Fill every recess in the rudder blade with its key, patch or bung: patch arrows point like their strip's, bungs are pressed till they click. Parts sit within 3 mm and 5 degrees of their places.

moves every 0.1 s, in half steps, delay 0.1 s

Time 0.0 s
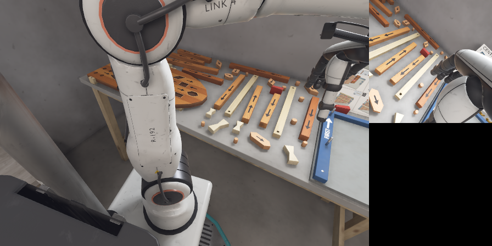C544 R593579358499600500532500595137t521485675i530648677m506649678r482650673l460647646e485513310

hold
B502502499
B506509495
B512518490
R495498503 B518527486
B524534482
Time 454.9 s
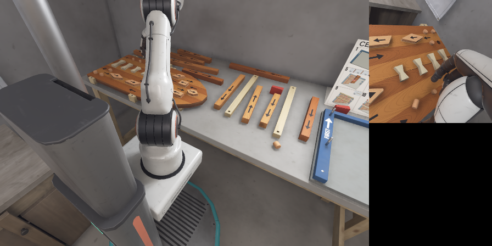C544 R455610509506600504400505503070t521505677i521630678m509562605r486557594l469556585e479532407

R498496497515526490500t500509500i500489500
R497498495515526490500t500508499i500489497
R497498495515526490500t500508494i500489490
R497496495514526489500t500509487i501488481
R498496497514526489500t500508485i502489482
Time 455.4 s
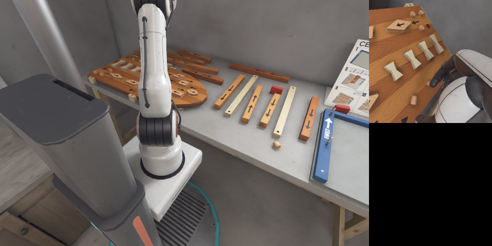C544 R454610509519597514406514531041t521523673i521608671m509562605r486557594l469556585e477523394

R498498497514526489500t500503492i502490490
R498498497514524489500t502505490i502491497
R495498496515526490500t503509493i501495500
R495498496515526490500t502512494i500496500
R495498496514526489500t499499502i500499500
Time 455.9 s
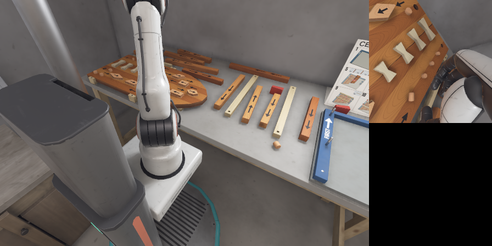C544 R454610509532593518419517555022t524535655i524593657m509562605r486557594l469556585e474519383

R496498498514526489500t499498501i501496498m500500498r500500498l501500498
R496498498514524489500t500498499i500499500m499500500r500500501l501500500
R496500498512524490500t501507498r500500501
R496506498512526490500t501505498i500499500m500500501r500500501
R497508499513526487500i500501500m500500501
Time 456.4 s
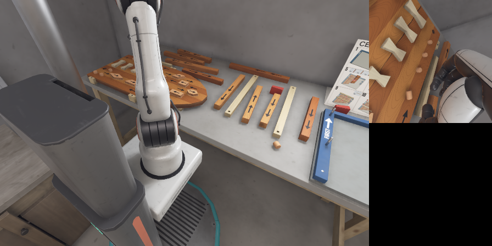C544 R454610509546587519437517575017t524538655i525591657m509562605r486557594l470556584e471517378

R497514499513526487500t500501499i500499499
R497514499514526489500t500503499i500496499m500500497r500501497l500500497
R497518499514526489500t501506498i501493497m500499495r500500496l501500496
R497518499513526487500t500500501i499502501m500500501r500500501l500500501
R497518499513526487500i499504502
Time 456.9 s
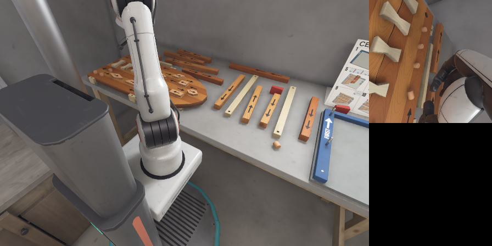C544 R454615509558580515460512591009t525544653i525587654m509561601r486557591l470556581e467518380

R498518501513526487500
R498518501513526487500i500501500
R497518502513526487500
R497516499513524487500
R498512501510522489500
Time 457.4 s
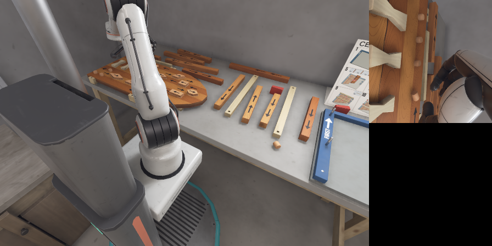C544 R454619509568573509482505598015t524541655i525592657m509562605r486557594l470556585e460522387

R500508500507514493500
R502506499504508495500
hold
hold
hold
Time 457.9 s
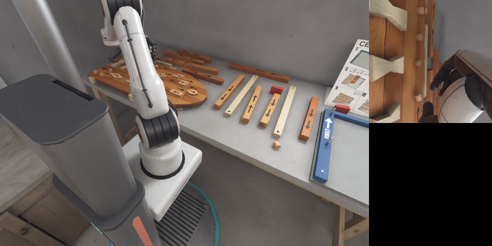C544 R454621509573568504494500600015t524541655i525592656m509562605r486557594l470556585e456525392

R502500499
R504504500
R507508500
R507508500
R507508500
R504508500
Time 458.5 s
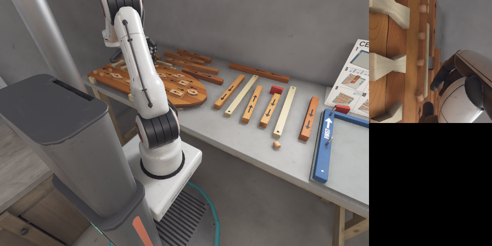C544 R455623510573568504494500600015t524541655i525592656m509562605r486557594l470556585e456525393

R502510499
R501510497
R501510497
R502508499
R502508499
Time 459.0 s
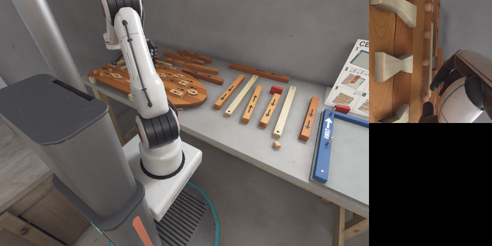C544 R455626510573568504494500600015t524541655i525592656m509562605r486557594l470556585e455526394

R502508499
R501506497
R501504497
R501504497
R502504499
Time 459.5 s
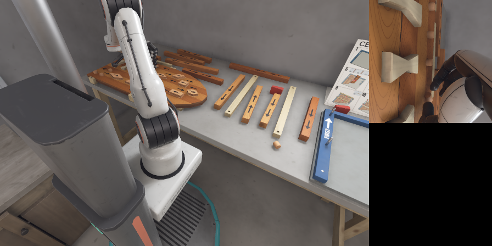C544 R455628510573568504494500600015t524541655i525592656m509562605r486557594l470556585e455527395

R502504499
hold
R501502497
Rt501501500
R502498499
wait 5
R501498497t502500500
hold
hold
hold
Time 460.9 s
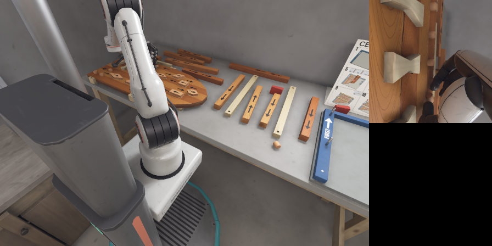C544 R455629510573568504494500600014t525542654i525592656m509562605r486557594l470556585e455527395

Rt500505500i500495500
hold
Ri501495500
Rt500502500i501495500
Rt500502500i501495500
Rt500502500i500495500
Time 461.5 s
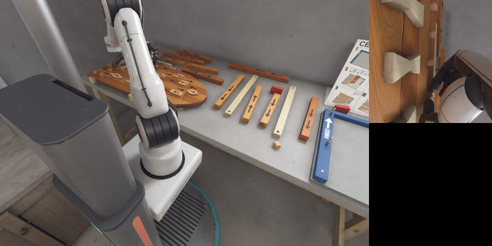C544 R455629510573568504494500600006t525547654i526586657m509562605r486557594l470556585e455527395

Rt500503500i500495500
Rt500504500i500495500
Rt500499500i500499500
Rt500501499i500497498m500500499r500500499l500500499
Rt501504498i501495497m500500496r500500496l501500496
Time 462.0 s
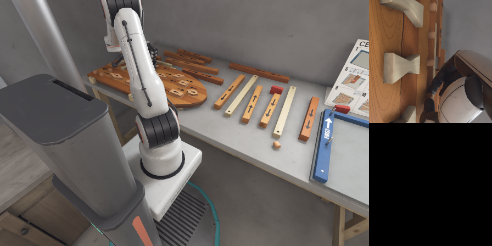C544 R455629510573568504494500600003t524548655i525582657m509562605r486557594l470556585e455527395

Rt501506497i501494496m500500495
Rt501504498i501497498m500500495r500500496l501501496
Rt500502499i500499499m500500495r500500496l501501496
Rm500500496r500500496
Rm500500496r500501496l500501497
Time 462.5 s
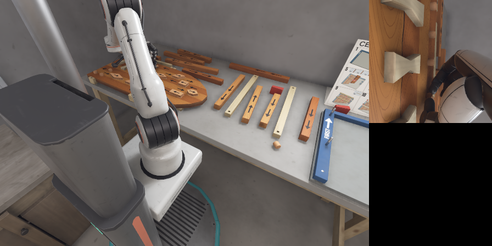C544 R455629510573568504494500600001t525549654i526581656m509562598r486557588l470557579e455527395

Ri500497500m500501497
hold
R502494499r499502498
R502490499
R502482499
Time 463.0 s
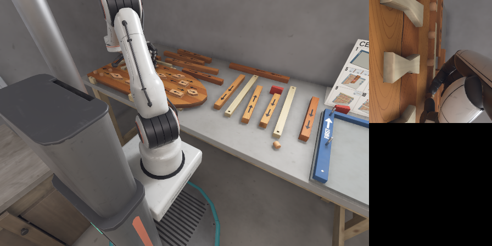C544 R455629510573568504494500600002t524549654i526581657m509563594r486558584l470558576e455527395

R501476497501500502500t501503499i501496498
R501474497500500504500
R502478499500500512500
R504484500498500523500
R503490498498502527500t500504499
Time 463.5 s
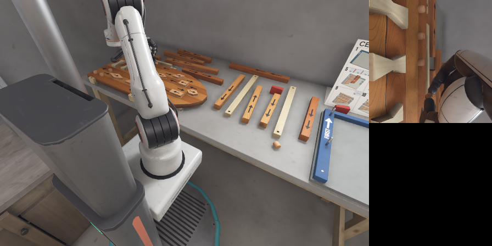C544 R455624510570571505493500600002t525549654i526581657m509563594r486559583l470558576e457525392

R502492499500500526500
R502496499498500523500m500500499r500501499l500501499
R503496498499500520500t501505499i501495498m500501497r500501498l500501498
R503496498500500522500t501506498m500501497r500501497l500501497
R503496498500500522500i501494497m500501497
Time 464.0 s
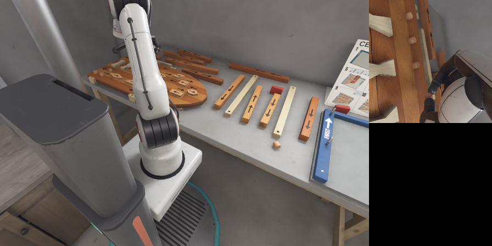C544 R454623510551586503494500600002t525549654i526581657m509564592r486560582l469559575e462522388

R504496500499500520500t501507497r499501498
R502496499499500520500t501505498
R503496498499500520500t501506498
R503496498500500522500m500500499r500501499
R503496498500500522500t501506497
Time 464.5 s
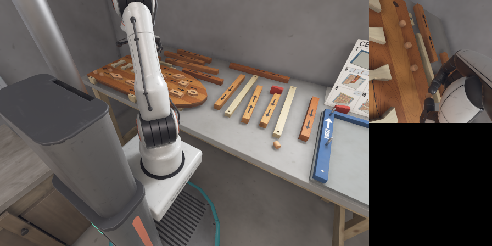C544 R454623510534594502494500600002t525550655i526581657m509564590r485561580l469559573e467520385

R503498498499500520500i501493497
R503498498499500520500
R503496498499500520500i501494497
R503496498499500520500
R504498500499502520500t501507497i501494497
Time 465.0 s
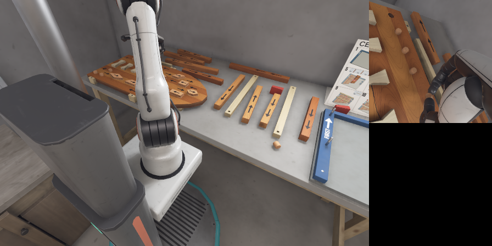C544 R453623510516599501494500600002t525549654i526580657m509564589r486561580l469559573e470519383

R504498500500502522500
R503498498500500522500t501506498
R503498498499500520500
R503498498499500520500t501507497
R503498498499500520500t501506497i501495497l500500499
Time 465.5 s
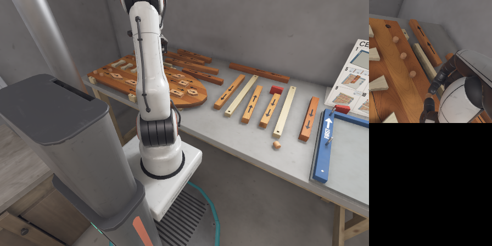C544 R453623510497600499494500600002t525549655i526580657m509564589r486561580l469559573e473518382

R503498498500500522500i501494497
R503498498500500522500t501507497
R503498498499500520500
R503498498499500520500
R503498498500500522500
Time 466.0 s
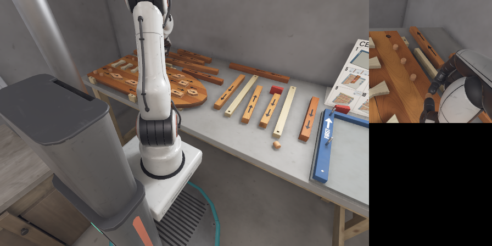C544 R453623510479598498494500600002t525549654i526580657m509564589r486561579l468559572e476518383

R503498498500502522500
R503498498499502520500
R503500498499500520500t501506498i501495498
R503500498499500520500t501504499i501497499
R503500498499500520500i501496498m500500501l501500501
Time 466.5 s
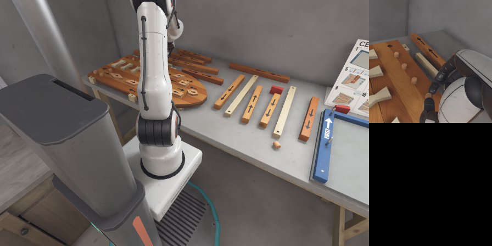C544 R452623510461592498494500600002t525549654i526580657m509564589r486561579l468559572e478519386

R503500498499500520500t501505498i501495498
R503504498499500524500i501494497
R503510498498500530500t501507497
R503512498498500527500i501494497m500500499l501500500
R503512498499500517500t501508497i501493497
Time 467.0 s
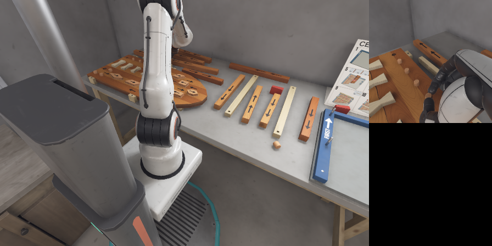C544 R452624510441581496494500600002t525549655i526580657m509564590r486562579l468559572e482522390

R502510499
R501506497499502503500t501506497i501494497
R501500497t500504498i500496498
Rm500499502r500499501l501500501
Rm500499503r500499502l501499502
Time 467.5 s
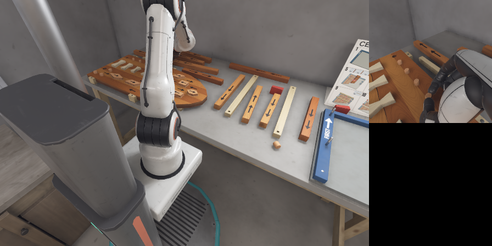C544 R452626510437577496495501600002t525549655i526580657m509564589r486561579l469559572e484523394

Rm500499504r500499503l501499503
Rr500499502
R501498497
R501502497
R501504497
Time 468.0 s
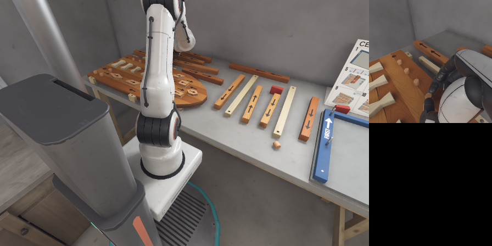C544 R452626510437577496495501600001t525549655i526580657m509563593r486560583l469558575e484523394

hold
R501500497
R501502497
R501502497
R501502497
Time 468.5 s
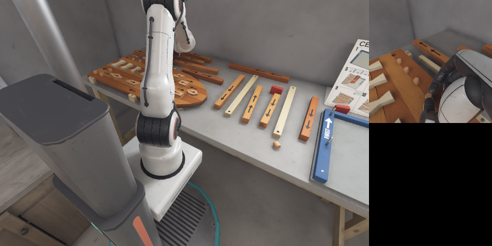C544 R452628510437577496495501600001t525549655i526580657m509563593r486560583l469558575e484524394

hold
R502500496
R502500496
R501502497
hold
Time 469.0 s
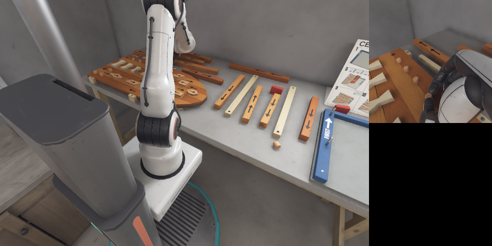C544 R452628510437577496495500600001t525549655i526580657m509563593r486560583l469558575e484524394

R501498497i501496498
Rr500500499l501500499
Rm500501499
Rt501505498m500501498r500501498l500501499
Rl500501499
hold
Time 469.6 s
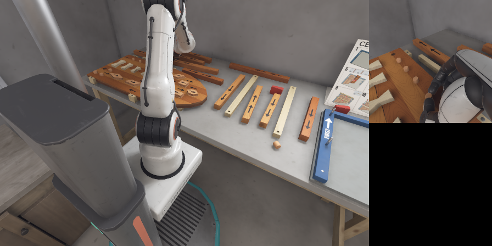C544 R452628510437577496495501600002t525549654i526580657m509564592r486560582l469558574e484524395

Rt500504499
Rt500501500i500499500
Rt500499500i500501500
Rt500499500i500501500
Rt500498500i500502500
Rt500497500i500502500
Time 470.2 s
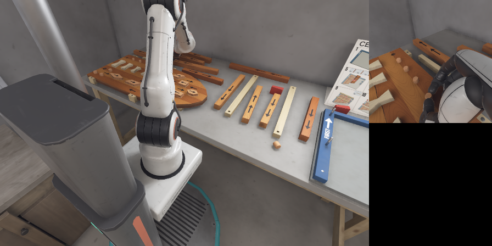C544 R452628510437577496495501600004t525548655i526582657m509564591r486561581l469559574e484524395

Rt500495500i499506500m500500502r500499502l500499502
Rt499490500i498511499m500499507r500500504l501497504
R501496497t500493500m500498510r500500506l501497505
Rm500499510r500500505l502497505
Ri500502500r500496506l501498504
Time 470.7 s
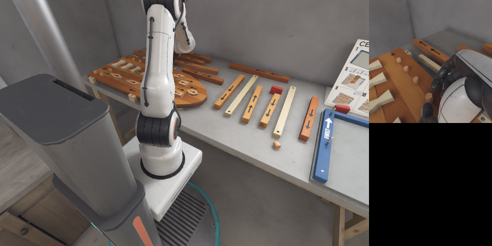C544 R452628510437577496495501600018t524538655i524593656m509562600r486560586l469556578e484524395

Rm499500504r500497505l501500502
Rt500501500r500498505l500500502
Rl500500502
Rl500500502
Rl500501502
hold
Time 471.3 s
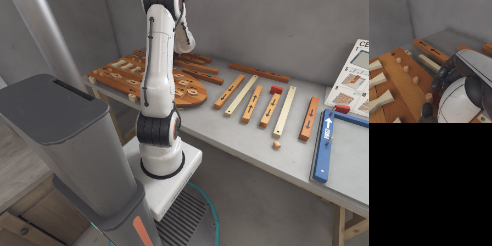C544 R452628510437577496495501600018t525539655i524595656m508562605r486557593l470554583e484524394

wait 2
R501492497
R501484497
R501476497501500497500
R501472497501500494500
R498470497502498485500
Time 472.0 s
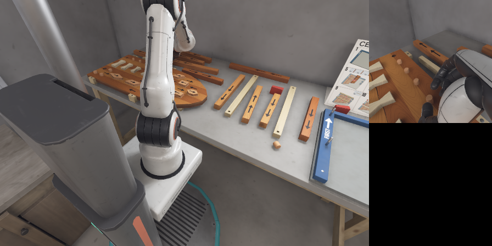C544 R452627510437577496495501600018t525539655i524595656m508562605r486557594l469555584e484523393

R497472495501498476500
R496474498501500468500
R496478498503500465500
R496482498505498463500
R496486498504498462500
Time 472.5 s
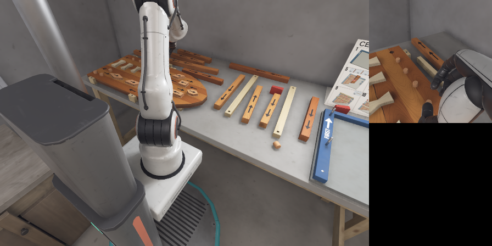C544 R452620510456590497494501600018t525539655i524595656m508562605r486557594l469555584e479519386

R496492498502500463500
R495496496502500463500
R495498496503498465500
R496498498504498469500
R499498498500500478500
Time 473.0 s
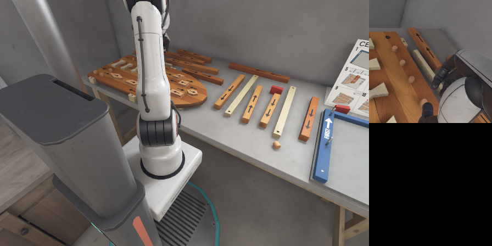C544 R453619510489599499494500600018t524539655i524595656m508562605r486557594l469555584e475518381

R499498498500500488500
hold
R501498497501500497500
hold
hold
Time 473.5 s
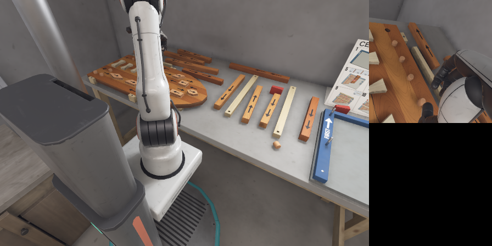C544 R453619510500600500494500600018t524539655i524595656m508562605r486557594l469555584e473518381

R501498497500498500500t500499500
R501500494500494500500
R502500492500490500500
R501498490500486500500
R501500490501484502500
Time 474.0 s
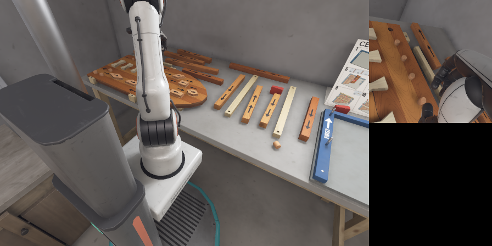C544 R453619510500600500491500600019t524538655i524595656m508562605r486557594l469555584e473518381

R501506490501486502500
R500506493500492500500
R500504496500496500500
hold
hold
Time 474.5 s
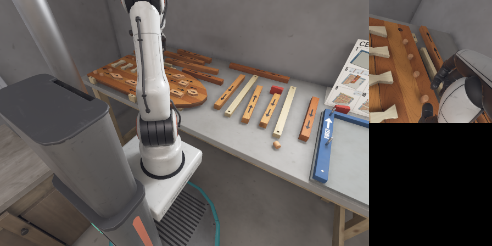C544 R452621508500600500479500598019t524538655i524595656m508562605r486557594l469555584e474518380

hold
R500506504t500505500i500495500
R500514507498502501500
R500522507t500505500i500495500
R500522504i501495500
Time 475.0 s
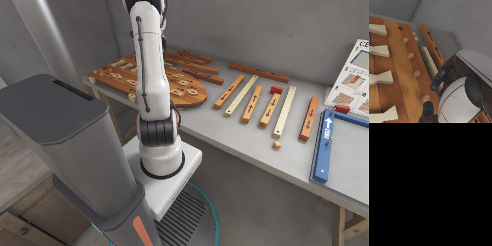C544 R452623509500600499480501598013t524542655i524591657m508561605r486557594l469555584e474518382

R500518500i501495500
R501510497t500502500i501495500
R501504497t500503500i500495500
Rt500503500i500495500
Rt500504500i500494500
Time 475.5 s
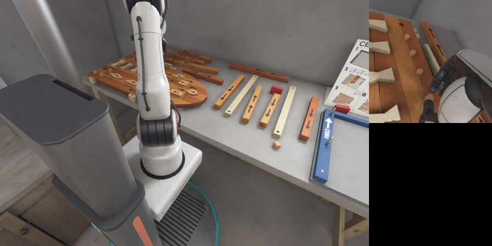C544 R452627510500600499480501598007t525545655i526585657m508561605r486557594l469555584e474519385

Rt500504500i501494500
Rt500504500i501494500
Rt500499500i500497499
Rt500502498i500496497r500500499l501500499
Rt501506496i501493495m500500496r500500496l501501497
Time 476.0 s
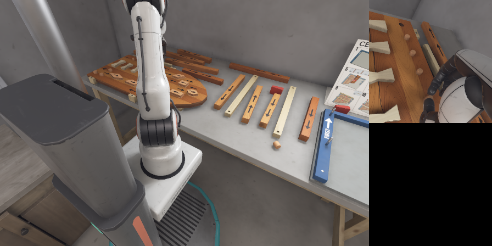C544 R452627510500600499480500598001t524548655i526579658m508561605r486557594l469555584e474519385

Rt501510495i501492495l501501496
R501488497m500500495r500500496l501501496
R501478497t501511496i502491496m500500495r500500496l501501496
R500468500t501508497i501494497r500500496
R495466503t501506498i501496498m500500496r500501496l500501497
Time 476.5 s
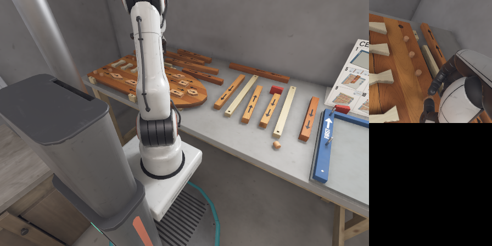C544 R452624510500600500480500598001t524548655i526579657m509562598r486557587l470557578e474519384

R479476511m500500496r500501496l500501497
R461490525m500500496r499501496l500501497
R438500540i501495497m500501496r499501497l500501497
R421498551r499502498
R412496556t501506497i501494497m500501497r500502498l500501498
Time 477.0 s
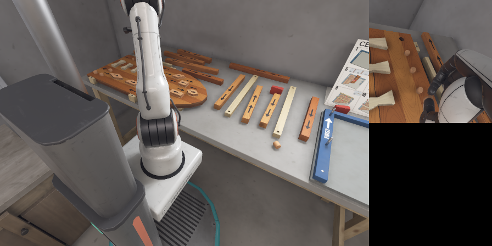C544 R444621516500600499480501598001t524549655i526579657m509562592r486558582l470558574e471521388

R411496557t501507497m500501498r500502498
R409498558t501508496i501493496r500502498
R409498558t501509496i501492496
R412498559t501510496i501491496
R415500557t501511495i502491495
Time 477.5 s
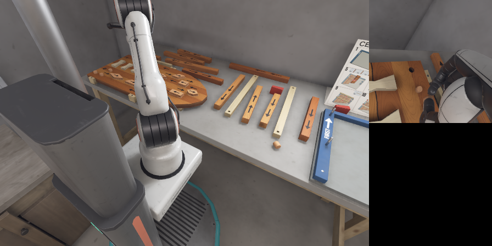C544 R417621534501600498480502598002t525549655i526579657m509564589r486561579l469559572e461532405

R428510546
R444516536t501510495
R468516520
R488510508
R498502501
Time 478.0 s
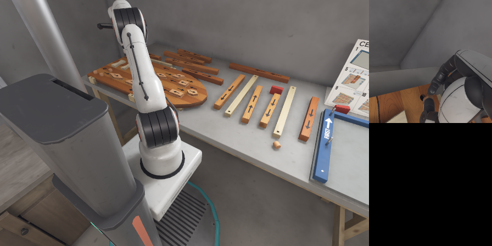C544 R402625544501600498480502598002t524549655i526579657m509564589r486561579l469559572e451547417

Rt501507497i501493497
Rt501505498i500495498
R501496497501500502500
Rm500500501l500500501
Rr500500501
